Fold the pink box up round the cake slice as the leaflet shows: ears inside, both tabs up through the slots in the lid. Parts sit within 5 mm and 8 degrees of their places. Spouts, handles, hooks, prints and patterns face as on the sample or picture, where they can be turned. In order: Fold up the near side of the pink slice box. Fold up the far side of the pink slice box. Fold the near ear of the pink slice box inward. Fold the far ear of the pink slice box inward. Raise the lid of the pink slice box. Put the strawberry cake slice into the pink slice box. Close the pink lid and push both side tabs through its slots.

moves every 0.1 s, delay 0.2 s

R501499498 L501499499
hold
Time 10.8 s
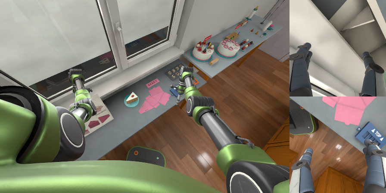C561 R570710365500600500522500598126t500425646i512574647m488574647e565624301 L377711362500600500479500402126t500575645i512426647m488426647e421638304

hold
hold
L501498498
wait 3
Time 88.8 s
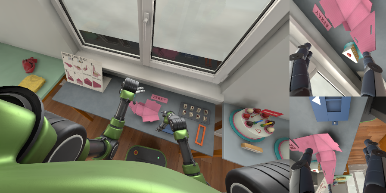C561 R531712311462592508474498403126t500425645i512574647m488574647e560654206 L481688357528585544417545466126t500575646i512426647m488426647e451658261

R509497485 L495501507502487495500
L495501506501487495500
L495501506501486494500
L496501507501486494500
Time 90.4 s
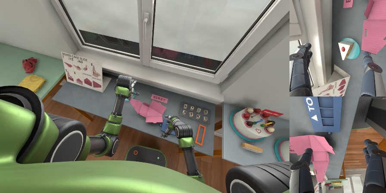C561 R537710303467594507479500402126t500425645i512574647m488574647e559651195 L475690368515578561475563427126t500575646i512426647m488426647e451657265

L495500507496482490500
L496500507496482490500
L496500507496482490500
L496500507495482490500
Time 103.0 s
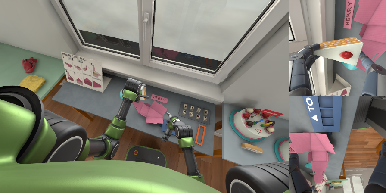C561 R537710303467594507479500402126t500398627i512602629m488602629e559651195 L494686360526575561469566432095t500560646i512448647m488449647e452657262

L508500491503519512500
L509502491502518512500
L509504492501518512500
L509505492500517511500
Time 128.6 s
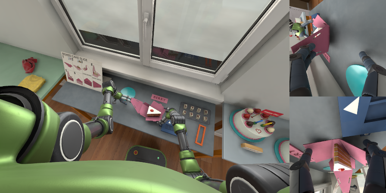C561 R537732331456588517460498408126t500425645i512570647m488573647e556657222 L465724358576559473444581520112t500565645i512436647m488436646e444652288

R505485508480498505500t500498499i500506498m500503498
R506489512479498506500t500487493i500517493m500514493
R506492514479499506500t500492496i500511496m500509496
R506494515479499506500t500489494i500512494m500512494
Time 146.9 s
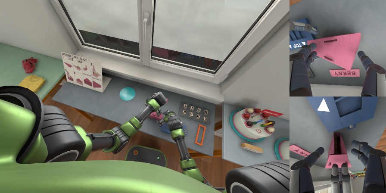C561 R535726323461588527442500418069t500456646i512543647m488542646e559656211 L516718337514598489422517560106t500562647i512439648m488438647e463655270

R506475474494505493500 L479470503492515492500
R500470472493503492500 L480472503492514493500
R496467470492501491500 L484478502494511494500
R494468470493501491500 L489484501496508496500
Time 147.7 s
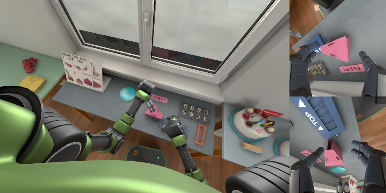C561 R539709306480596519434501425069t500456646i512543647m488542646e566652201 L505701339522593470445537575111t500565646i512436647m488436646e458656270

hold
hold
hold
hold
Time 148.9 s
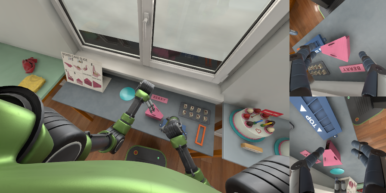C561 R538706304482597516434500425069t500456646i512543647m488542646e567652201 L505701339522593470445537575111t500565646i512436647m488436646e458656270

done
